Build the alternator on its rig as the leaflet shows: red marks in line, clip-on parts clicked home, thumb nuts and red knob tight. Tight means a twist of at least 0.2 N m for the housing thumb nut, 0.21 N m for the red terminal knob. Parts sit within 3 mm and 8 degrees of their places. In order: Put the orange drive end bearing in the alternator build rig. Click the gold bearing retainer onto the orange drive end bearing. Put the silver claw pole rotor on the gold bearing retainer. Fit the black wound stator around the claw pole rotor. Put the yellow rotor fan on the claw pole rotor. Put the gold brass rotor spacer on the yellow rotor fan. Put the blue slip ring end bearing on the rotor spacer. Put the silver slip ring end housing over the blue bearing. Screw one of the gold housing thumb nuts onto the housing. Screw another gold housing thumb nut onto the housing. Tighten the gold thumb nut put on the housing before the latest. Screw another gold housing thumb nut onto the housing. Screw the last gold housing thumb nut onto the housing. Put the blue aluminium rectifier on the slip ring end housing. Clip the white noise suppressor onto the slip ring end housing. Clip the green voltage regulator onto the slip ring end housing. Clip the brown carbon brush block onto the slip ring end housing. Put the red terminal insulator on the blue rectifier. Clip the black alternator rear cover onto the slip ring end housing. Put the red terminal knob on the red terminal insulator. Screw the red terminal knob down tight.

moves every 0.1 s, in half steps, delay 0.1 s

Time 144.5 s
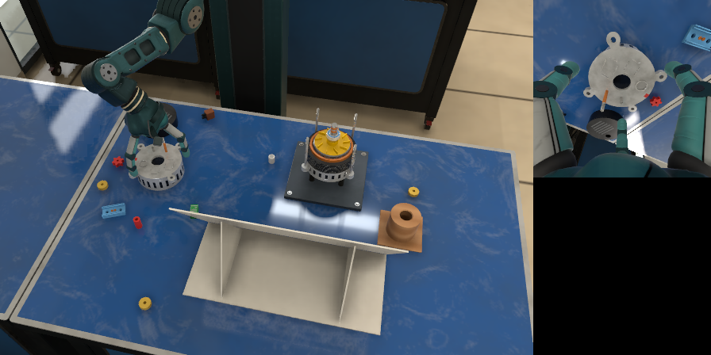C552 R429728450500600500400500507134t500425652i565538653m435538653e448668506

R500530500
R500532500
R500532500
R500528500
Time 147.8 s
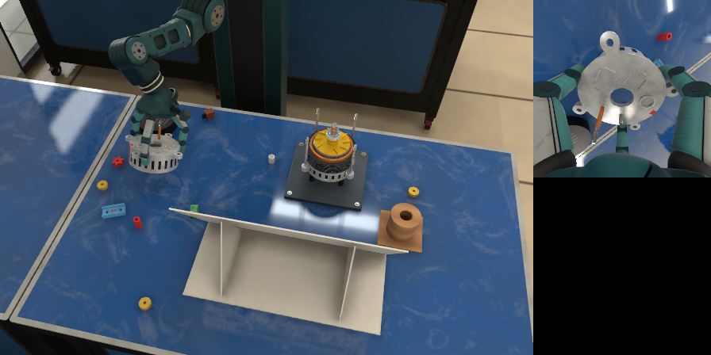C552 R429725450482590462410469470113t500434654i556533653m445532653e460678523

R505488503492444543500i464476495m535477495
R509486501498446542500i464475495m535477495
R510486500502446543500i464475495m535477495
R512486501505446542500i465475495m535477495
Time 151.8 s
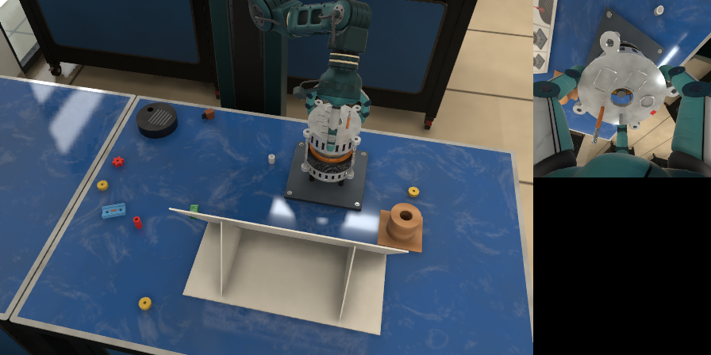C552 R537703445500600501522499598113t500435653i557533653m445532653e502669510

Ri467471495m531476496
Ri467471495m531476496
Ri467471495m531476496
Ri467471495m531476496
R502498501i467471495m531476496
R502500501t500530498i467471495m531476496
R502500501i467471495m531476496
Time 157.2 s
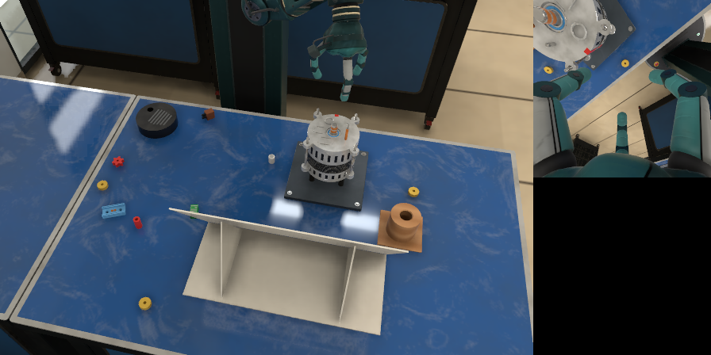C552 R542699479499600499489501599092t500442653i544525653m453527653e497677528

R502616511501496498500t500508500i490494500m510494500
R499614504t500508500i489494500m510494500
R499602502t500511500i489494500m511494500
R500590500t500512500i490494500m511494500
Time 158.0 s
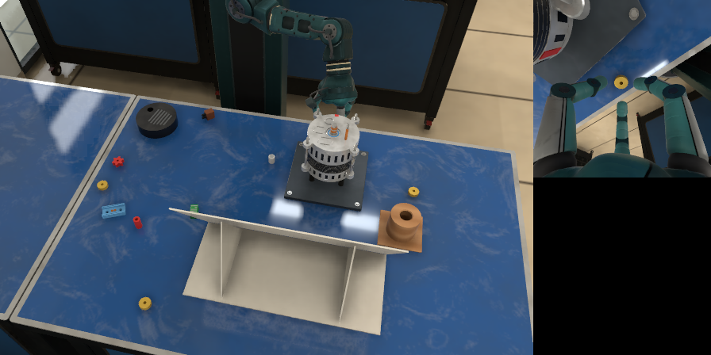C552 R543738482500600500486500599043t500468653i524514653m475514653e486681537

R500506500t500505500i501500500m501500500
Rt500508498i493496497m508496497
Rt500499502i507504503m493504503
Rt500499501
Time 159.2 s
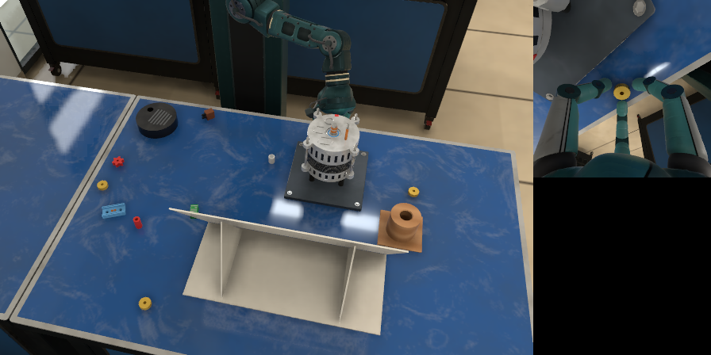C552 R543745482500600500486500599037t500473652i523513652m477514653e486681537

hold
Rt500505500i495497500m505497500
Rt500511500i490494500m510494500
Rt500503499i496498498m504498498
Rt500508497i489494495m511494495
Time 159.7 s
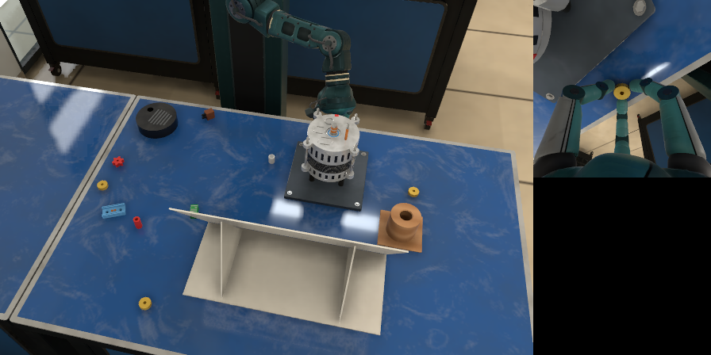C552 R543745482500600500486500599024t500480653i517510653m482510653e486680537

Rt500513494i484490491m517490491
Rt500516493i481489490m519489490
hold
hold
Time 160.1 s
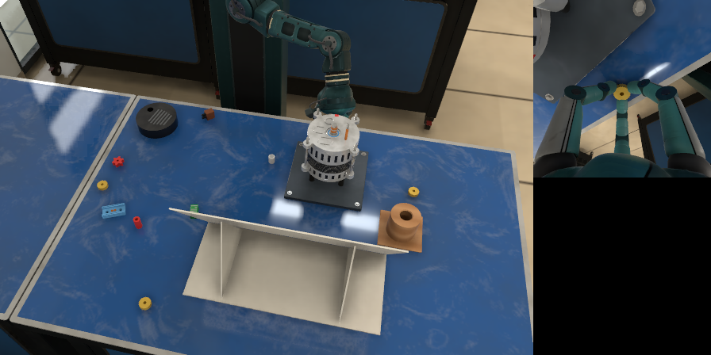C552 R543745482500600500486500599020t500482651i515509651m484509651e486681537

R500474500
R500446500
R501416498
R502396497
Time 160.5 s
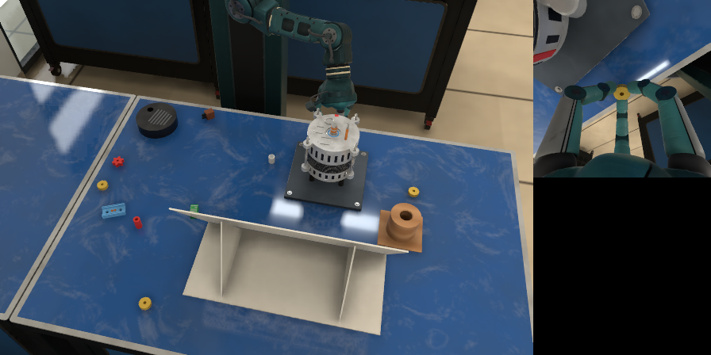C552 R543738482500600500486500599020t500482651i515509651m484509651e486681537

R505386486500496500500
R507386476502490501500
R510388463502486501500
R514392454502482501500
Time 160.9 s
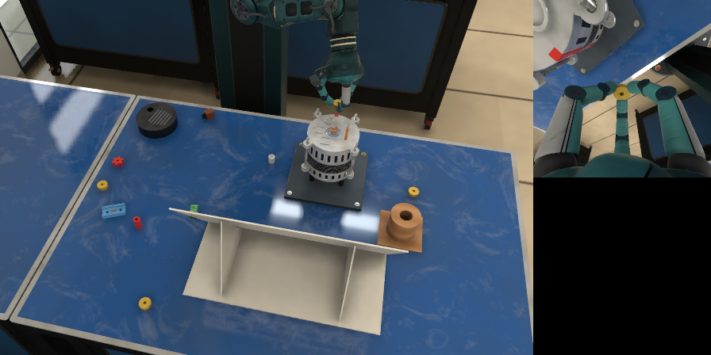C552 R544714478500600500481500598019t500482651i515509651m484509651e490680534

R516400444500480500500
R520412434500476500500
R522438432500474500500
R520466434500476500500
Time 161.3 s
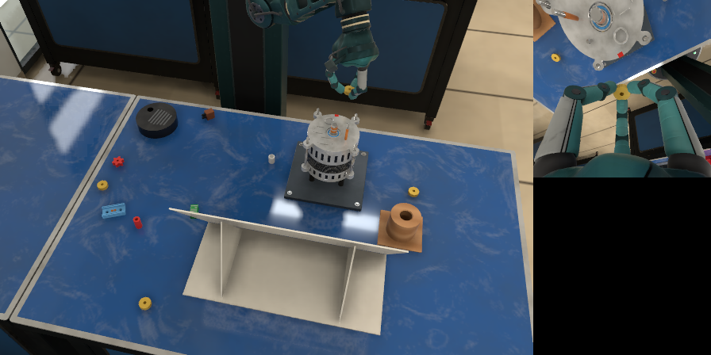C552 R547694466500600500466500594019t500482651i515509651m484509651e500674522

R516504448500480500500
R510532463500486500500
R504540483
R501534496498498499500
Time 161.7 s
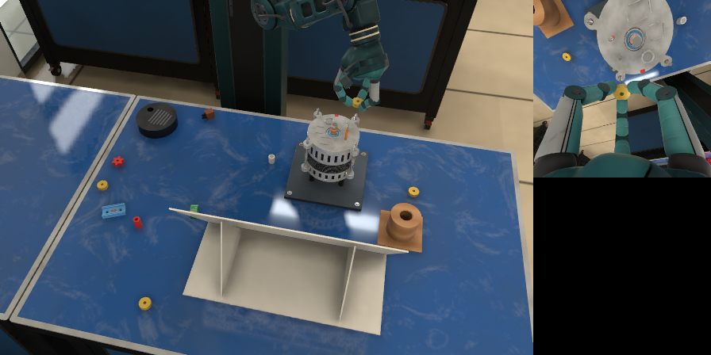C552 R550696456500600501454499589019t500482651i515509651m484509651e503670514

R500520500
hold
hold
hold
R500500500
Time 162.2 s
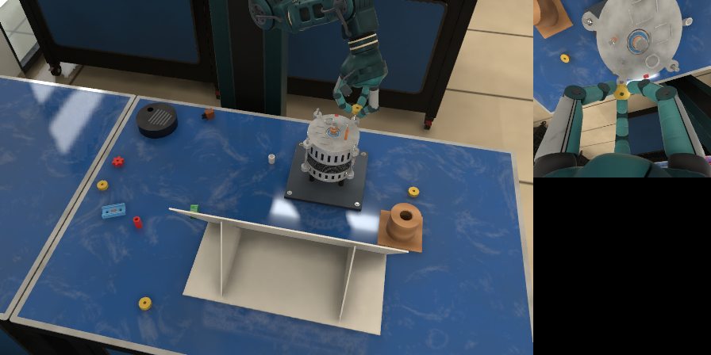C552 R550700456500600500454500589019t500482651i515509651m484509651e502671515

R500502500
R500504500
R500506500
R500506500
R500506500
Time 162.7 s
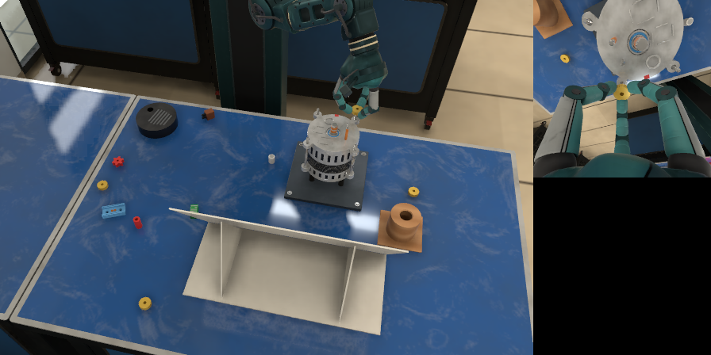C552 R550700456500600500454500589019t500482651i515509651m484509651e502671515

R500508500
R499508502
hold
R500500500
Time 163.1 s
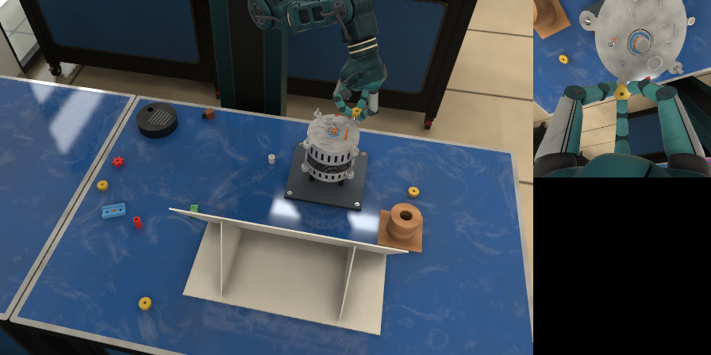C552 R550702456500600500454500589019t500482651i515509651m484509651e501672516

hold
hold
R500506500
R500512500
R500512500
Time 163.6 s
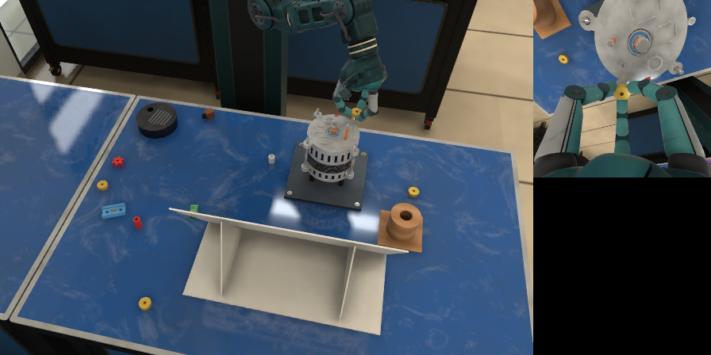C552 R550703456500600500454500589019t500482651i515509651m484509651e501672516

R500508500
hold
hold
Rt500511494i484491491m516491491
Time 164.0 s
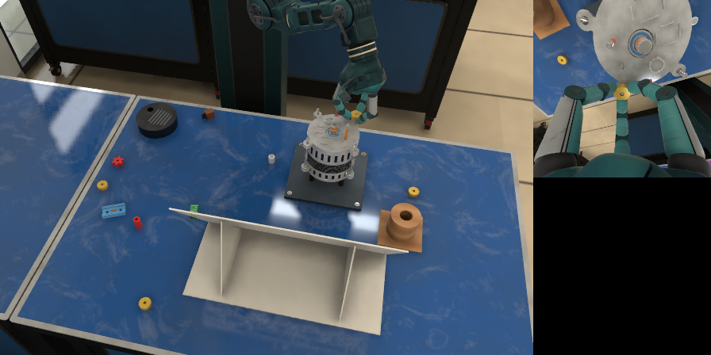C552 R550704456500600500454500589019t500482651i515509651m484509651e501672516

R500502500500508500500t500510496i486492493m514492493
R500502500502548501500t500509496i487493493m513493494
R500502500502588501500t500508496i488493494m512494494
R500502500500610500500t500508497i489494495m511494495
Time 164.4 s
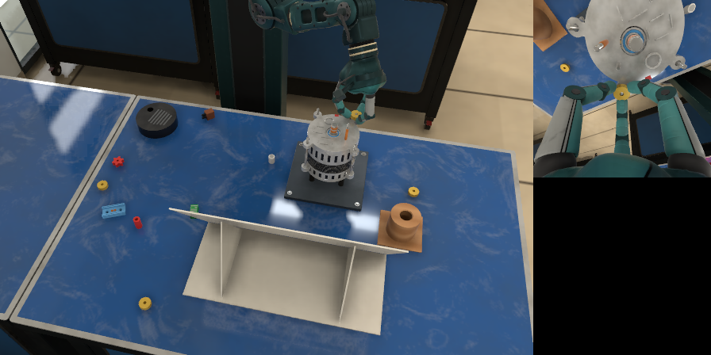C552 R550704456500600501475500597020t500481651i515509651m484509651e502672516

R500502500499614502500m511494495
R500502500499616502500i490494495m510494495
R500502500499608502500t500506497i492496496m508496496
R500500500502568501500t500502499i497498499m503499499
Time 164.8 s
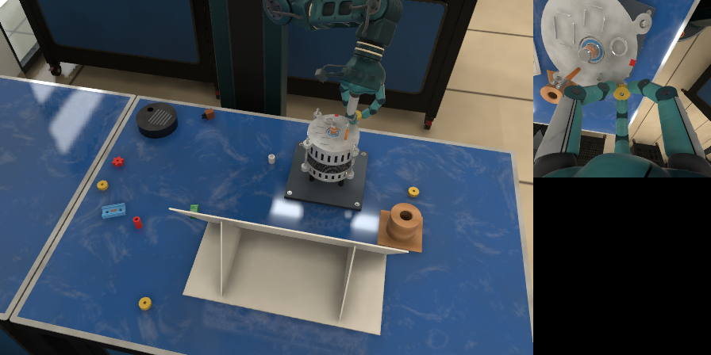C552 R550704456501600500554500584020t500481652i516509652m484509652e511666513

R500500500502516501500t500499500i501500500m499500500
R500500500502458501500t500499500
R500500500500412500500t500499500i501500500m499501500
R497500501500390500500
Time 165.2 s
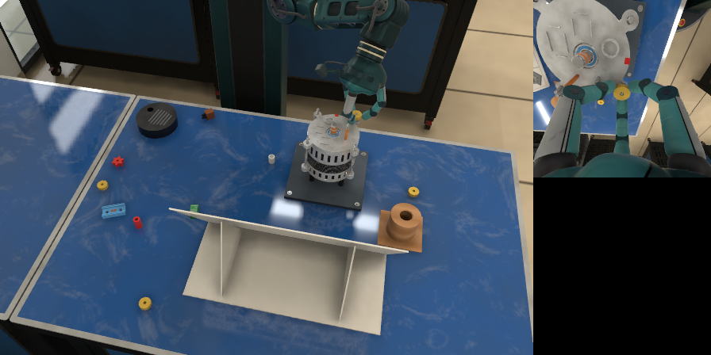C552 R551704456500600500560500580023t500480652i517510652m483510652e513664511

R497500501500384500500t500499500
R500500500498386499500t500503499i496498498m504498498
R501500498499394497500t500506498i492495497m508495497
R501498498499432497500t500508497i490494496m510494496
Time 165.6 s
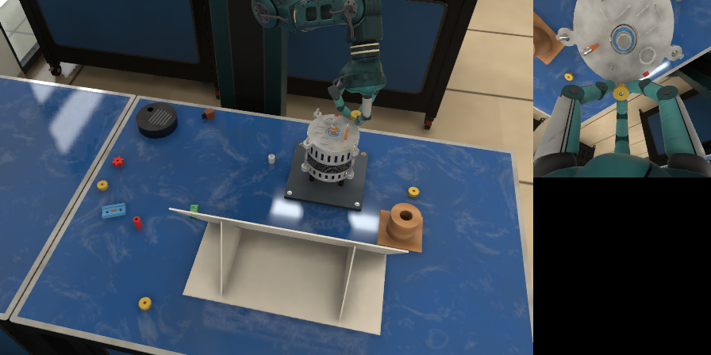C552 R550704456499600500483500598024t500479652i517510652m482510652e504671516

R498498499498482499500
R500500500500544500500t500505498i492496496m507496497
R500500500500590500500t500504498i495497497m505497497
R500500500500610500500i494497497m506497497
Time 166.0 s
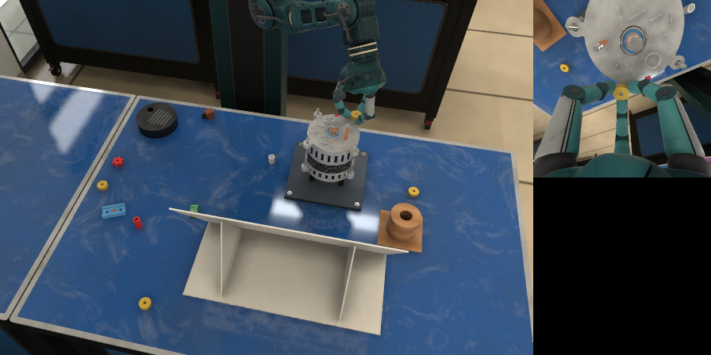C552 R550704456500600500475500597021t500480652i516509652m484509651e502672516

R500500500500614500500t500506498i493496497m507496497
R501498498500614500500i492495496m508495496
R501498498499606502500t500505498i494496497m506496497
R498498499499568502500t500501499i498499499m502499499
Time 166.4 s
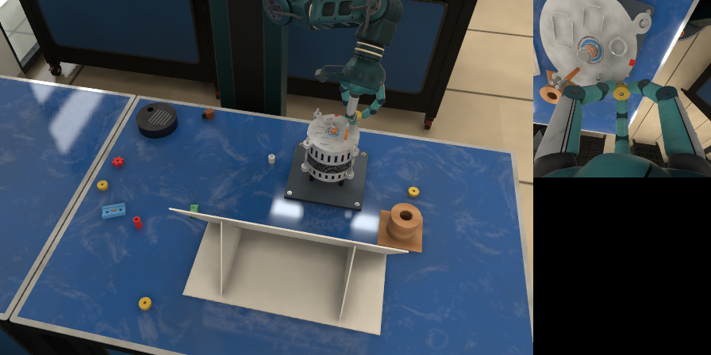C552 R551704456501600500554500584021t500480652i516509651m484509651e511666513

R498498499500516500500t500499500i501500500m499500500
R498500499502456501500t500499500
R500500500502412501500t500499500
R499500502500390500500
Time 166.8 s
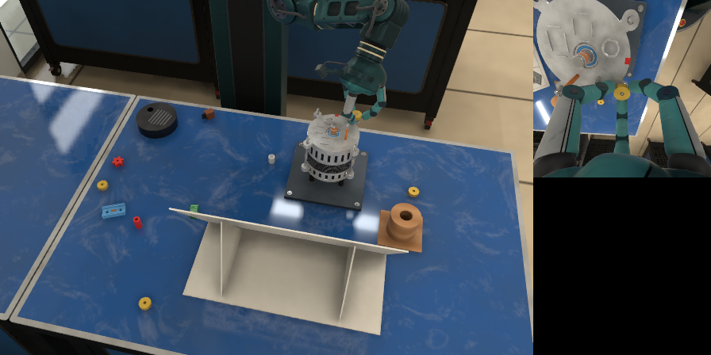C552 R551704456500600500552500585024t500479652i517510652m483510652e513664511

R497500501499386497500m499500500
R498500499499386497500t500503499i496497498m504498498
R501500498498394499500t500507498i492495497m508495497
R501500498498432499500t500508497i490494496m510494496
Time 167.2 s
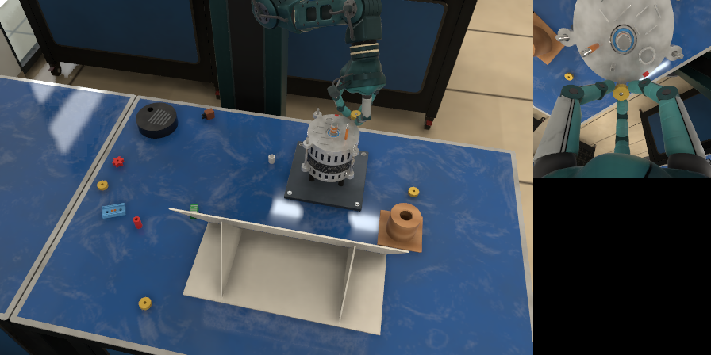C552 R550704456500600500473499596023t500479652i516509651m483510651e504671516

R500500500498482499500
R500500500500542500500t500504498i492496496m507496497
R500500500503588499500t500503499i495497497m505497498
R500500500500610500500i494497497
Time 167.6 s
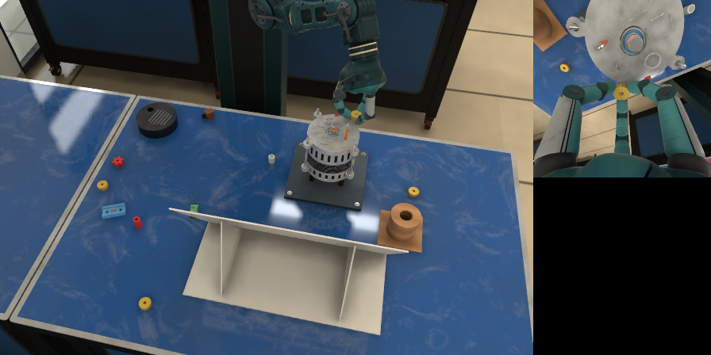C552 R550704456500600500466500594021t500480651i515509652m484509651e502672516

R500500500499616502500t500505498i493496497m507496497
R500500500499616502500t500506497i492495496m508496496
R501500498500606500500t500507497m509495496
R499500497500568500500
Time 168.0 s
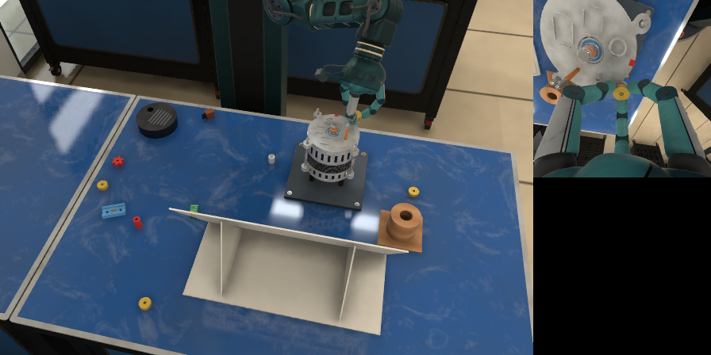C552 R550704456500600500554500584021t500480651i515509651m484509651e511666513

R498498499t500506498
Ri491495495
hold
Rt500504498i493496497m507496497
Rt500501499i498499499m502499499
R498500499500492500500t500499500i501500500m499500500
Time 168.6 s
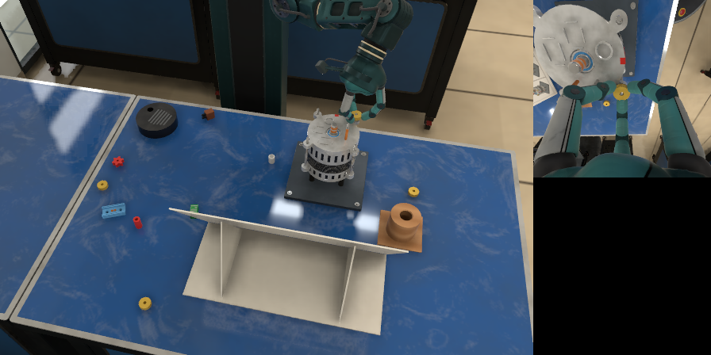C552 R551704456500600500570500571021t500481651i515509651m484509652e514663510

R500500500500454500500t500499500i501501500m499501500
R500500500500412500500
R499500502500390500500
R497500501498386499500t500498501i501501501m501499501
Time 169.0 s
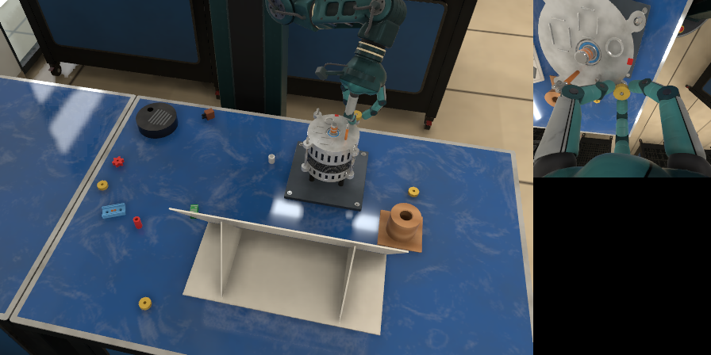C552 R551704456500600501543500590025t500479652i518510652m482510652e511666513

R498500499498386499500t500499500i499500500m501499500
R498500499500394500500t500504499i495497498m505497498
R501500498500432500500t500507497i490494495m509495495
R500500500499482497500t500507497i490494495m510494495
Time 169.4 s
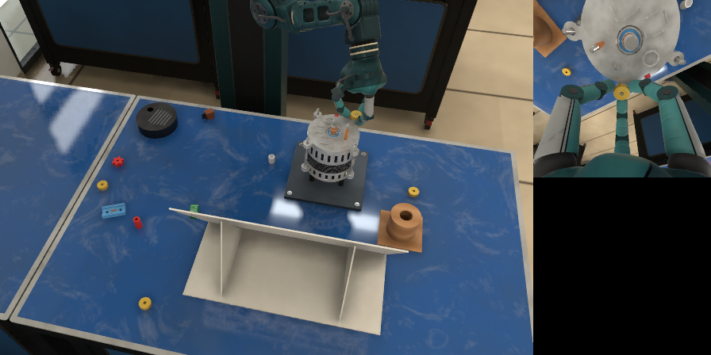C552 R550704456499600500473500596025t500478652i518510652m482510652e502672516

R500500500501544498500t500504498i493496496m508496496
R500500500501590498500t500503499i494497497m506496497
R500500500500610500500i495497498
R500500500499614502500t500504498i494497497m507496496
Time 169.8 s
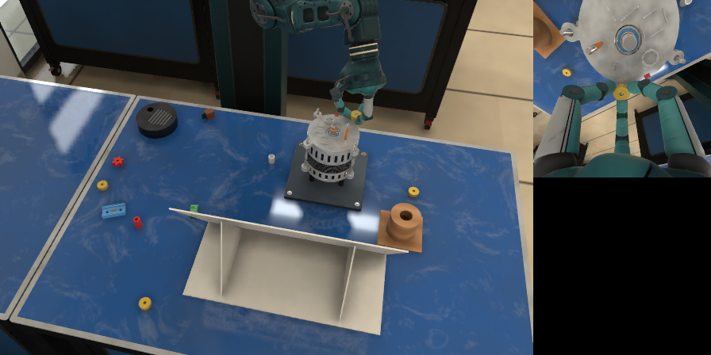C552 R550704456500600501485499599021t500480651i515509651m484509651e504671516

R500500500501614503500t500505498i493496497m508495496
R501500498500606500500i494497497m507496497
R498498499500568500500t500501499i498499499m502499499
R498498499499518502500t500499500i501500500m499500500
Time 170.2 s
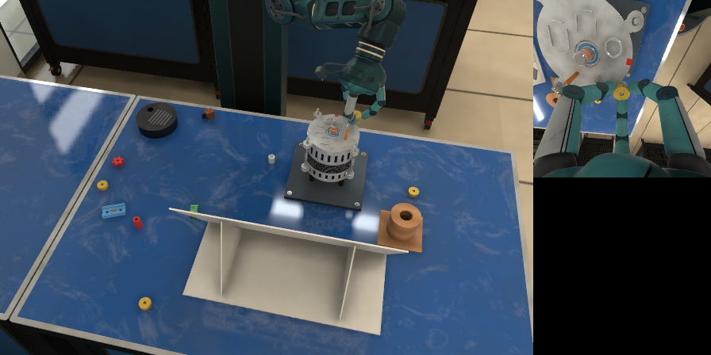C552 R551705456500600500561500579021t500480651i516509651m484509651e513664511

R500500500500458500500
R500500500500410500500
R497500501500388500500
R498500499500386500500t500498501i500500501
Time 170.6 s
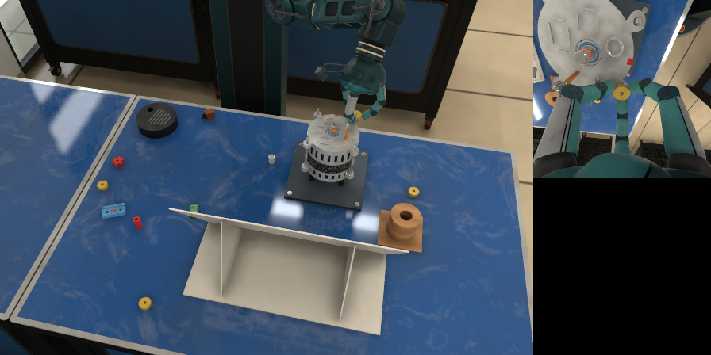C552 R551704456500600500543500590024t500479651i517510651m482510652e511666513

R500500500500386500500t500502500i496498499m504498499
R500500500499394497500t500505498i492495496m509495496
R501500498499432497500t500507497i491495495m510494495
R499500497499482497500m508495496
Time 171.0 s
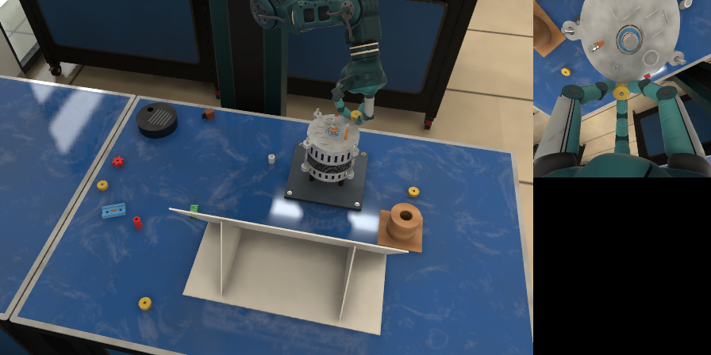C552 R550704456499600500473499596023t500479652i516509652m483510651e502672516

R500500500500542500500t500505498
R500500500500590500500
R500500500500612500500i493496497
R500498500500614500500
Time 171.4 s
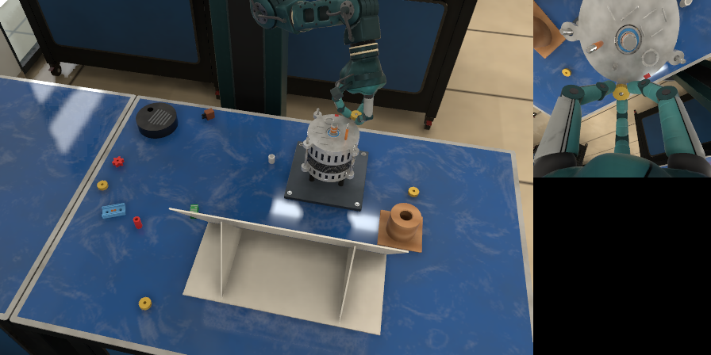C552 R550705456500600500485500599021t500480651i515509651m484509651e504671516

R500498500500614500500
R499498497500608500500t500504498i494497497m506496497
R498498499499568502500t500501499i498499499m502499499
R498500499499516502500t500499500i501500500m499500500
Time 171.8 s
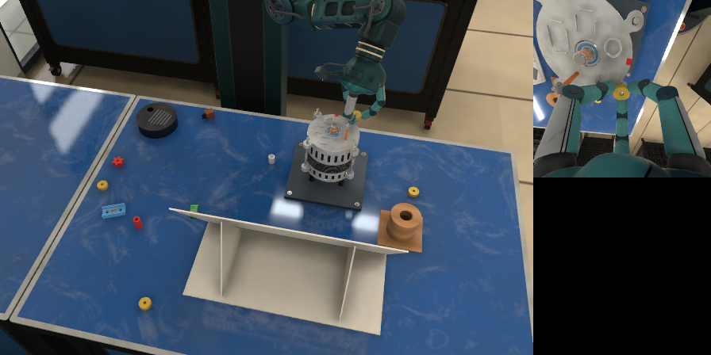C552 R551705456501600500562499579021t500480651i516509651m484509651e513664511

R498500499502456501500
R500500500503410499500
R499500502500390500500
R499500502498386499500t500498501i500500501m500500501
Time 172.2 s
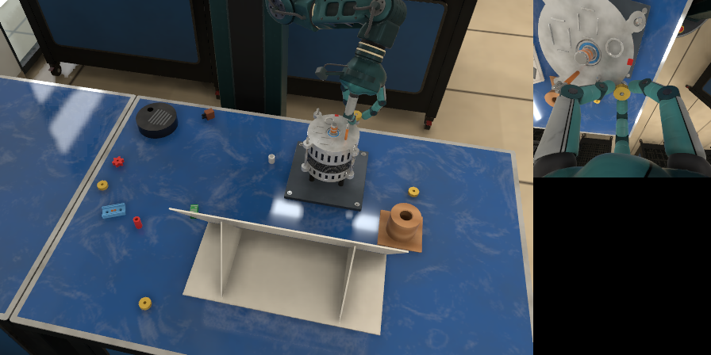C552 R551705456500600501553500585024t500479651i517510651m483510651e511666513

R498500499498386499500t500501500i496498499m504498499
R499500497499392497500t500505498i492495496m508495496
R501500498499432497500t500507497i491495495m510494495
R501498498499482497500t500506498i491495496
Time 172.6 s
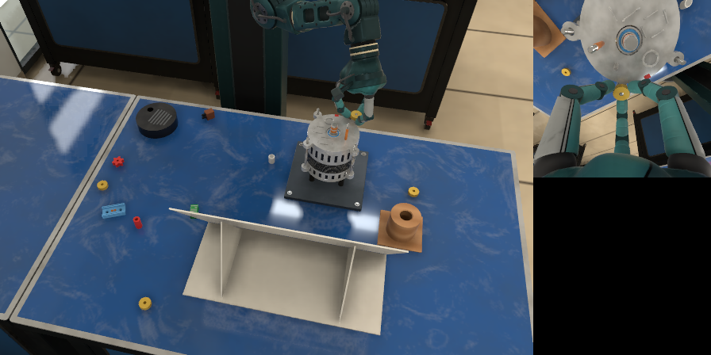C552 R550705456499600500464499593022t500479651i516509651m484510652e502672516

R500498500500542500500
R500498500500588500500t500504499i493496497m508495497
R500500500500610500500i494497497m507496497
R501500498500614500500t500505498i493496496m508495496
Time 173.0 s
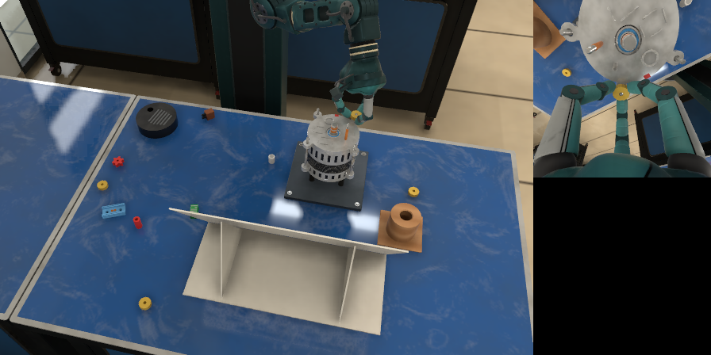C552 R550705456500600500485500599021t500480651i515509651m484509651e504671516

R501498498500616500500t500506498i492495496m509495496
R501498498499608502500
R498498499499568502500
R498498499500526500500m509495495
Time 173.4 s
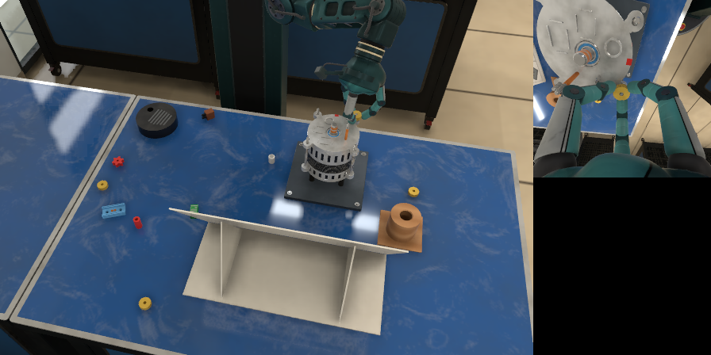C552 R551705456500600500562500579021t500480651i515509651m484509652e513664511

hold
hold
R498500499t500504498i493496497m507496497
R498500499502490501500t500501499i498499499m503499499
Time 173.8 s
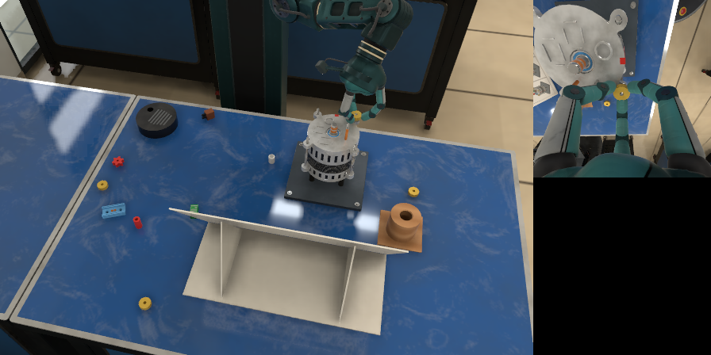C552 R551705456500600500570500571021t500481651i516509651m484509652e514663510

R500500500502452501500t500499500i501500500m499500500
R500500500500410500500t500499500
R497500501501390498500
R497500501501386498500t500499501
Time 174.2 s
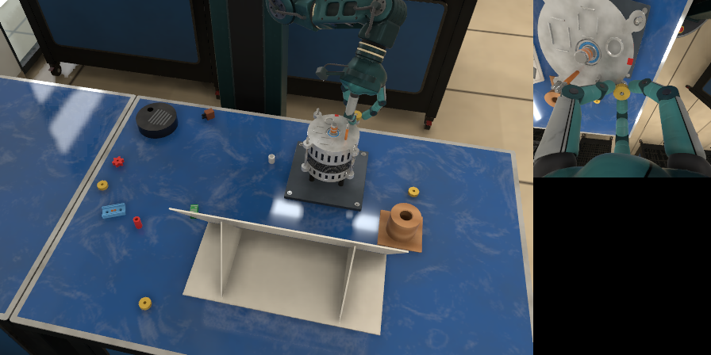C552 R551705456499600501552500585023t500479651i517510652m483510652e511666513

R498500499498386499500t500502499i495497498m505497498
R500500500498394499500t500506498i491495496m509495496
R500500500499432497500t500507497i490494495m511494495
R501500498499482497500i491495496
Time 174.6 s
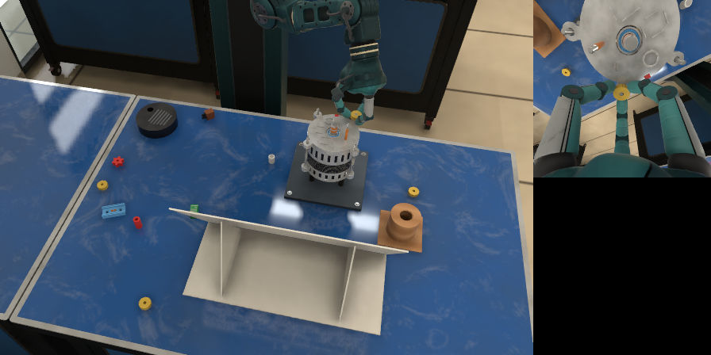C552 R550704456499600500465499594022t500480651i516509651m484509652e502672516

R500500500501542498500t500504499i493496497m508496497
R500500500500588500500t500503499i494497497m507496497
R500500500500610500500t500504498i493496497m508496496
R501500498500616500500t500506498m509495496
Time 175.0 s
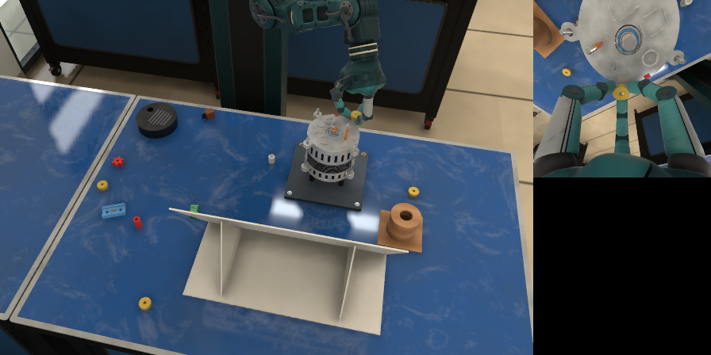C552 R550705456500600500484500599021t500480651i515509651m484509652e504671516

R501500498500614500500i492495496m509495495
R500500500499606502500t500504498i494496497m507496497
R500500500501568503500t500501499i498499499m502499499
R498500499502518501500t500499500i501500500m499500500
